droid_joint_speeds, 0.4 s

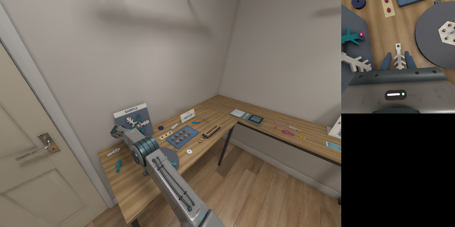R joints -41 66 3 47 -39 78 -67, 647 358 855, 31 -50 -81, -85 -52 -1, 36. Torso joints 466. Base. Head -1 31. Camera 13 149 1501, 86 -2 -51, -2 -100 0

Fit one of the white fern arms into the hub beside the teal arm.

[0.10, 0.04, -0.03, 0.12, -0.04, -0.20, 0.00, 0.67, 0.000, 0.000, 0.000, 0.000, 0.00, 0.00]
